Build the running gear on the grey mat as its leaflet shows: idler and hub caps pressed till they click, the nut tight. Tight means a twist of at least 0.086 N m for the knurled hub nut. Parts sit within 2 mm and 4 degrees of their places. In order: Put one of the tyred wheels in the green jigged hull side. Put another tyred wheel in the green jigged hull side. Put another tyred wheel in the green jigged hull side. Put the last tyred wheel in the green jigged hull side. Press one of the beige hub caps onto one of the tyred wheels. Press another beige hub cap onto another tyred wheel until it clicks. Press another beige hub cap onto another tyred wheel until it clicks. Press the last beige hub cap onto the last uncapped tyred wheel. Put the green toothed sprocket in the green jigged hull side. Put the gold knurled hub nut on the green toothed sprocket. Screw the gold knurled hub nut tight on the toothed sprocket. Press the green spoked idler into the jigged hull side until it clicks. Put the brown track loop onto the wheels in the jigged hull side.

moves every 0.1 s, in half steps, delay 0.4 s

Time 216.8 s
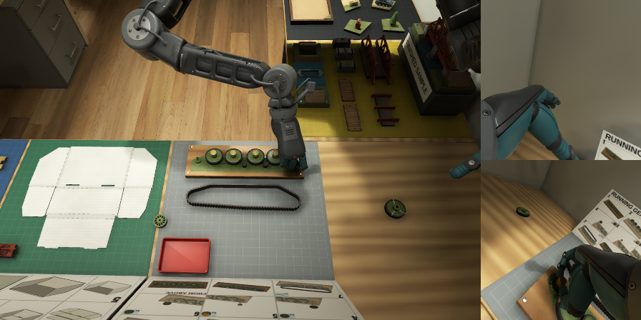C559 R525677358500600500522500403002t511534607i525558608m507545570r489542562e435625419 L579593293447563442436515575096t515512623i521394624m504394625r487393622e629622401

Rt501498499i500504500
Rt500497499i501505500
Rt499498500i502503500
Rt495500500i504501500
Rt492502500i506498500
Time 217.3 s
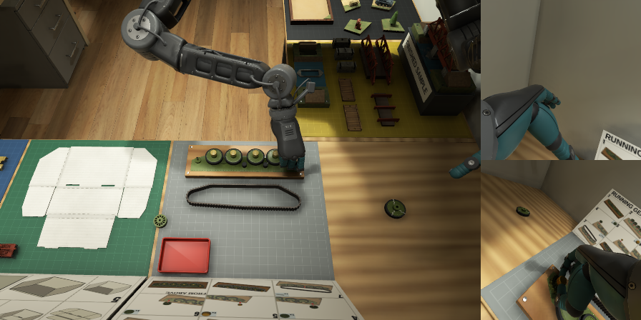C559 R525678358500600500522500403004t515533607i521559608m507545570r489542562e435625419 L578593293447563442436515575096t515512623i521394624m504394625r487393622e629622401

Rt492502500i506497500
Rt496503500i503496500
Rt502506499i499494498
Rt506509498i496491497
Rt506509498i495491497
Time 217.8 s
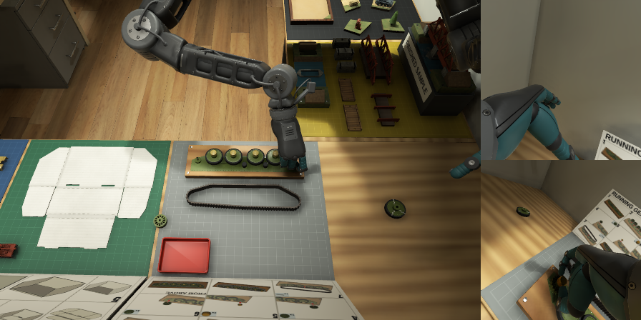C559 R525678358500600500522500403008t510531606i526563608m507545570r489542562e436625419 L579593293447563442436515575096t515512623i521394624m504394625r487393622e629622401

Rt506506498i496494498
hold
hold
Ri497495497
Rt506506497
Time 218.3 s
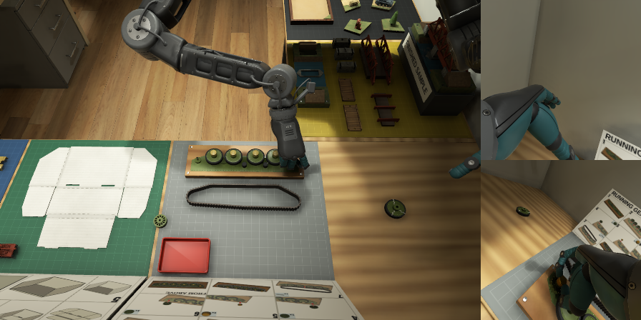C559 R525678358500600500522500403000t508536606i527556607m507545570r489542562e436625419 L578593293447563442436515575096t515512623i521394624m504394625r487393622e629622401

hold
Ri497495497
Rt506506497
Ri497495497
Rt499499500i501503500
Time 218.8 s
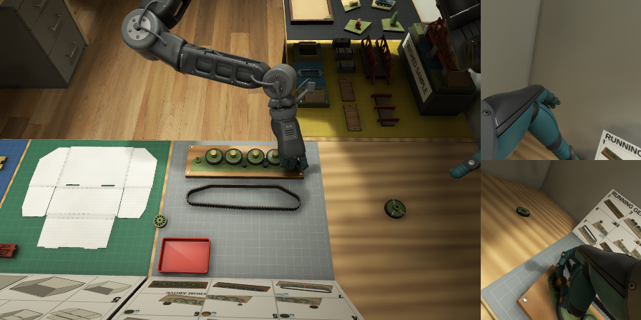C559 R525678358500600500523500403000t509536607i526556608m507545570r489542562e435625419 L579593293447563442436515575096t515512623i521394624m504394625r487393622e629622401

Rt498498499i503505500
Rt498498499
Rt498499500i502502500
Rt498500500i502500500
Rt498500500i502499500
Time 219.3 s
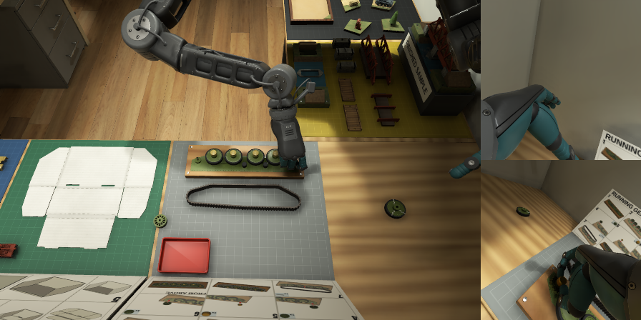C559 R525678358500600500523500403002t510534607i525557608m507545570r489542562e435625419 L579593293447563442436515575096t515512623i521394624m504394625r487393622e629622401

Rt499501500i501498500
Rt501503499i499496499
Rt505507499i496493498
Rt506509498i494492497
Rt507507499
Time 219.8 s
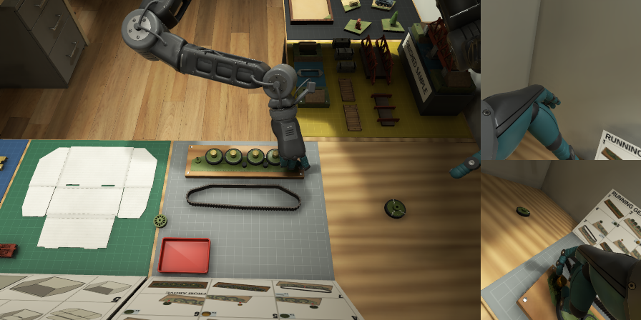C559 R525678358500600500522500403005t506533606i529561608m507545570r489542562e436625419 L579593293447563442436515575096t515512623i521394624m504394625r487393622e629622401

hold
hold
Rt505506497
hold
Ri498495497
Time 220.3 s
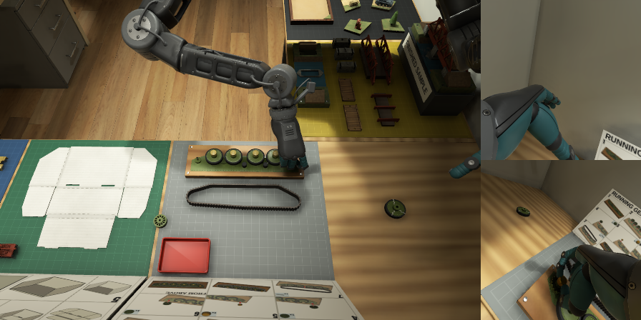C559 R525678358500600500522500403000t508536607i526556607m507545570r489542562e436625419 L579593293447563442436515575096t515512623i521394624m504394625r487393622e629622401

Rt505506497
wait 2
Rt503507497
Rt500502498i500499499
Rt497498499i503503500
Rt498497499i503504500
Rt501497500i500505500
Rt506497500i495505500
Rt509497500i492504500
Rt509498500i493502500
Rt499500500i500500501m500500501
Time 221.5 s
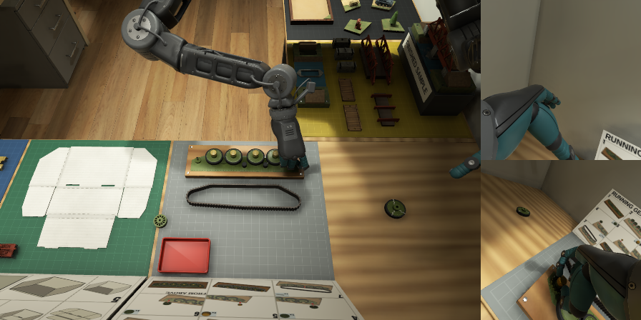C559 R525678358500600500522500403003t507534606i528559607m507545570r489542562e436625419 L579593293447563442436515575096t515512623i521394624m504394625r487393622e629622401

Rt501498500i497501500m500499504r501499503
Rt502498500i498501500m499499504r501499504
Rt503496500i497503500
Rm500500501
Ri499502500
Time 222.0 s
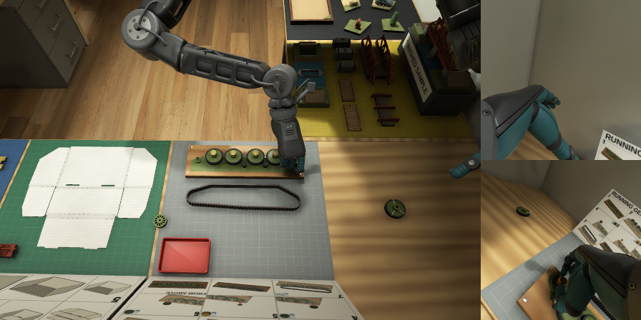C559 R525678358500600500522500403010t516530606i520565608m507544570r489542562e436625419 L579593293447563442436515575096t515512623i521394624m504394625r487393622e629622401

hold
hold
R500498500
R500496500
R500484500
R500468500
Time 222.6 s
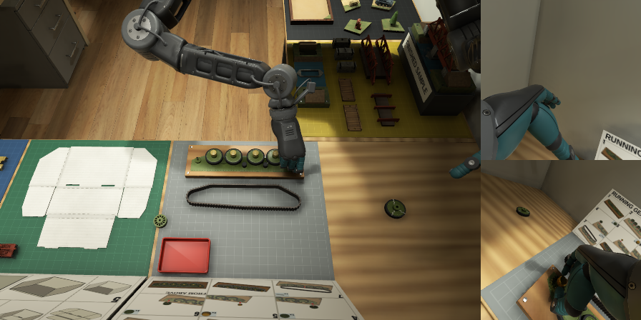C559 R525678358500600500522500403015t517526606i517568608m506544574r490541566e436625419 L579593293447563442436515575096t515512623i521394624m504394625r487393622e629622401

R500454500
R500448498
R500456498
R500470500
R500486502
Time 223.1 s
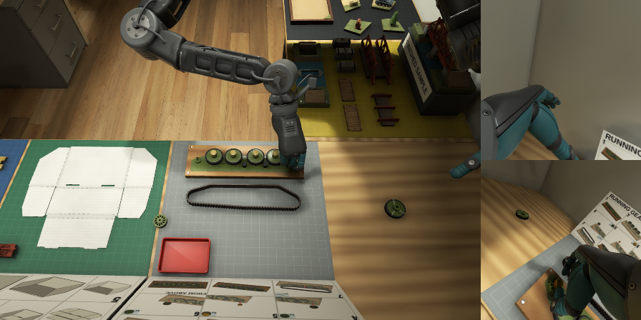C559 R525673358500600500522500403015t517526606i517568608m506544574r490541566e435624418 L579593293447563442436515575096t515512623i521394624m504394625r487393622e629622401

hold
hold
hold
Rt500499501i500501502m500500501
Rt501494509i500509511m499501512
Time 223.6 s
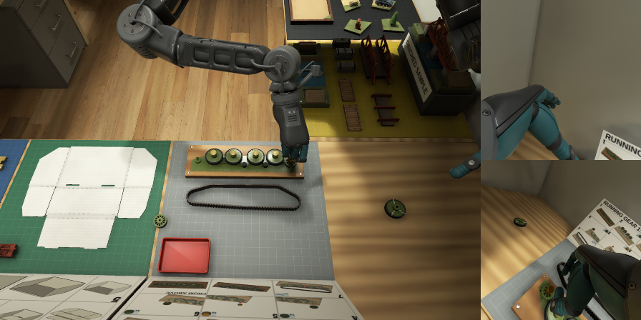C559 R525665358500600500523500403015t517526606i517568608m506544574r490541566e435621417 L579593293447563442436515575096t515512623i521394624m504394625r487393622e629622401

Rt500481517i501523517m498509532
Rt499470515i503531512m499538546
Rt498470506i505523504m501559535
Rt498482500i505510500m502545516
Ri504505499m502527502
Rt499497499
hold
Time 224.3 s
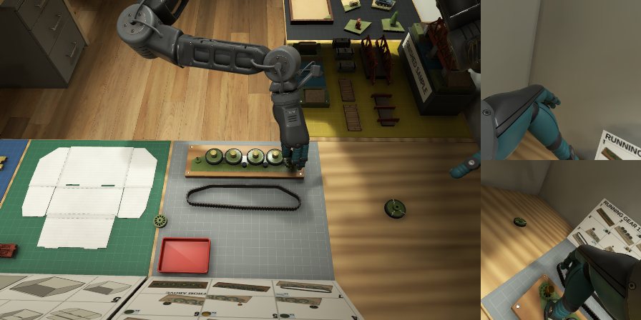C559 R525665358500600500523500403067t517501624i519598625m504567618r490541566e435621417 L579593293447563442436515575096t515512623i521394624m504394625r487393622e629622401

Rt500499500
hold
hold
hold
R500502500500486500500t500511501i500485501m500490499
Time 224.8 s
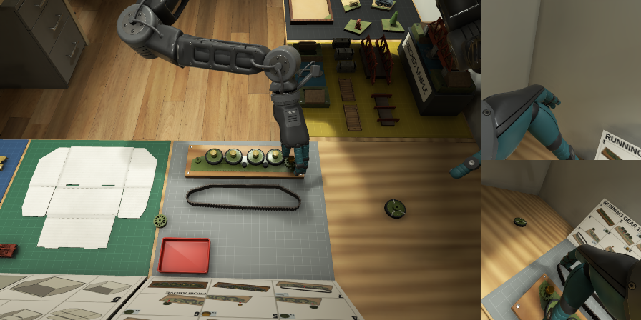C559 R525665358500600500523500403096t515488623i524606624m507606626r490541566e435621417 L579593293447563442436515575096t515512623i521394624m504394625r487393622e629622401

R500506500502470500500t500512501i500484501m500488499
R498508500502464500500t500513501i500487501m500488500
R500508500500462500500t500512500i500488500m500487500e482482505
R502510502500462500500t500513500i500488500m500488500
R502508502500464500500t500512500i500489500m500488500
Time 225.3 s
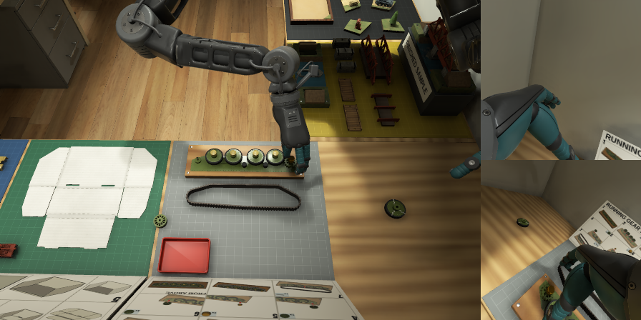C559 R526665358500600500529500404089t515494624i524596625m507600625r490541566e434621417 L579593293447563442436515575096t515512623i521394624m504394625r487393622e629622401

R500508500502464500500t500511500i500488500m500488500
R500510500502466500500t500510500i500489500m500488500
R500514500500476498500t500509500i500494500m500490500
R500520502500488498500t500504500i500497500m500495500
R500524502t500503500m500497500
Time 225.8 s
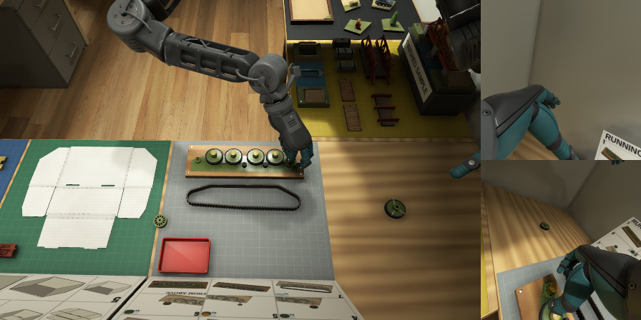C559 R526667358499600500560500420050t515513624i524577626m507580625r490541566e430617418 L579593293447563442436515575096t515512623i521394624m504394625r487393622e629622401

R500522500t500500499m500499500
R500514500t500507499i499496499m500496499r500500499
Rt500503500i500500499m500499500r500499500
Rt500507499i500497499m500497499r500500499
Rt500502501i500497501m500497501r500500501
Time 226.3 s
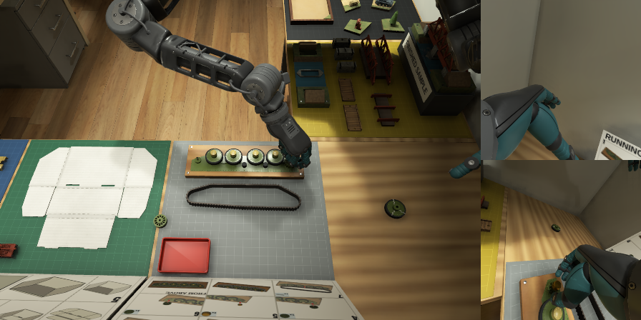C559 R526672358500600500571500430030t515523624i524568626m507569625r490541566e429617419 L579593293447563442436515575096t515512623i521394624m504394625r487393622e629622401

Rt500503501i500497501m500496501
Rt500502501i500496501m500496501
Rt500505500i500494500m500495500
Rt500506500i500494500m500494500
Rt500505500i500497500m500494500
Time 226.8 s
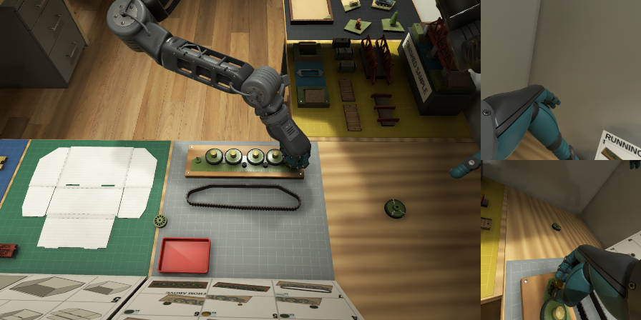C559 R526673358500600500571500430020t515529624i523564625m507564625r490540566e429618419 L579593293447563442436515575096t515512623i521394624m504394625r487393622e629622401

Rt500504499i500496499m500498499
Rt501513495i499492497m499495496r500500498
Rt501518493i498489496m499492495r500500497
Ri498491496
Ri498490497m500492497r500500497
Ri498491497r500500497
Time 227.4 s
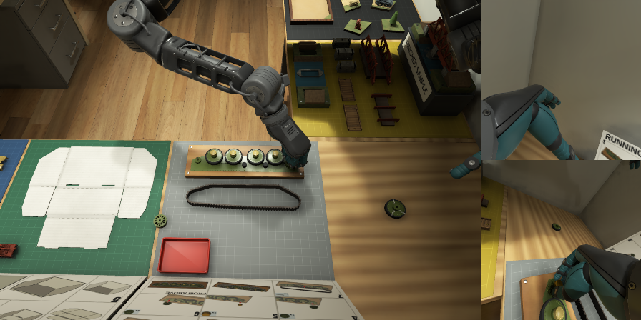C559 R526673358500600500571500430011t515533625i524559626m507559626r490540566e429618419 L579593293447563442436515575096t515512623i521394624m504394625r487393622e629622401

Rr500500497
hold
R500496498t502517494r500501497
hold
hold
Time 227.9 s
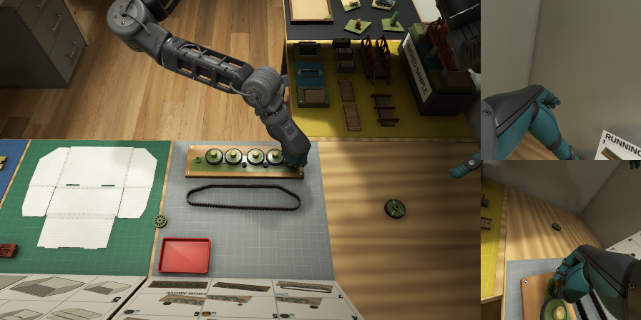C559 R526673358500600500571500430008t515535624i524557626m506558625r490541561e429618419 L579593293447563442436515575096t515512623i521394624m504394625r487393622e629622401

R500496498500514500500t502517494r500501498
R500496498500528500500
R500496498498534502500
R500498498498536502500
R500496498500536500500e512510496
R500496498500534500500
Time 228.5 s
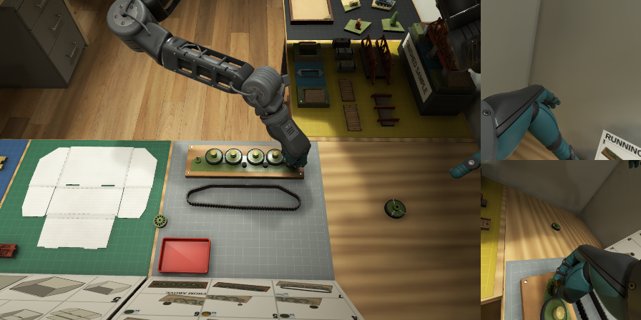C559 R526673358500600501568500427008t515534624i524557626m507558625r490542557e430618419 L579593293447563442436515575096t515512623i521394624m504394625r487393622e629622401

R500496498498534500500t504517494r499501499
R500496498498534500500t504520493i497490496m499490495
R500496498500534502500t504519493m499491495
R500496498500536502500m499491496
R500496496498536500500t505521492i498489496m499490495
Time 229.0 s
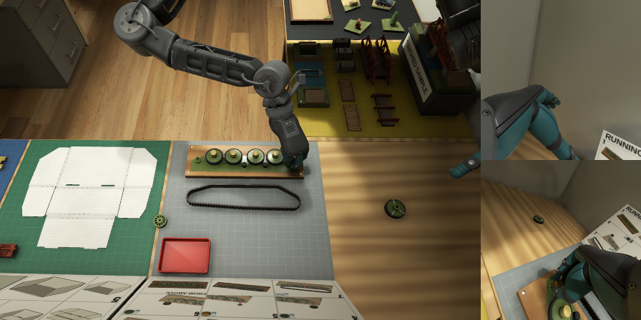C559 R526673358500600501542501409008t514534624i524557626m507558625r490542556e432622419 L579593293447563442436515575096t515512623i521394624m504394625r487393622e629622401

R500496498498532500500t506523491i498488496m500489495
R500496498500520502500t506525490i497488495e516502490
Rm500488494
Rt507525490
hold
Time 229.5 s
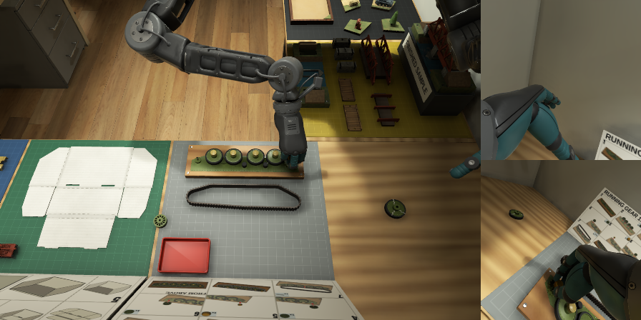C559 R526673358500600500511500401008t514534624i524557625m506558625r489543555e438626418 L579593294448563442436515575096t515512623i521394624m504394625r487393622e629622401

Rt506519494i498491497m499491496
Rt502507498i499497499m499497499
Rt500499500i500501500m500501500
Rt500497500i500503500m500503500
Rt500496500i500505500m501505500
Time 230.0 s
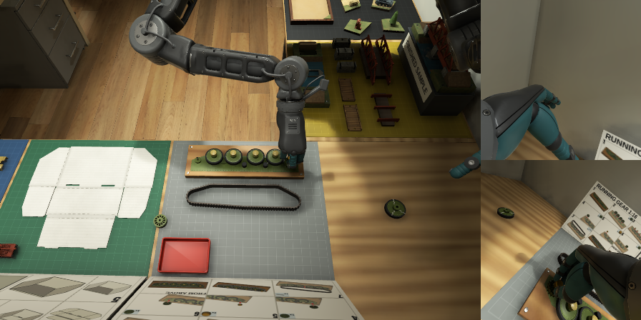C559 R526673358499600501502501400008t513534624i524556626m507558626r489543555e440627417 L579593293447563442436515575096t515512623i521394624m504394625r487393622e629622401

Rt501492499i500511499m500509499r500498504
Rt502493500i500509500r501497506
Rt501497500i499505500m499504500r501498508
hold
Rt500502500r500500504
Rm500499500
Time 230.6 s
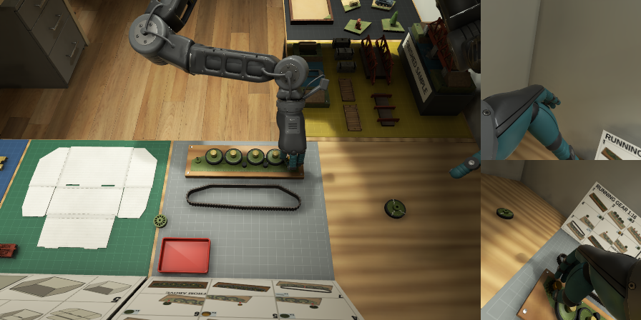C559 R526673358499600500502500400024t514526624i524565625m507566625r489542558e440627416 L579593293447563442436515575096t515512623i521394624m504394625r487393622e629622401

hold
Rr500500501
hold
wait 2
R500502500
hold
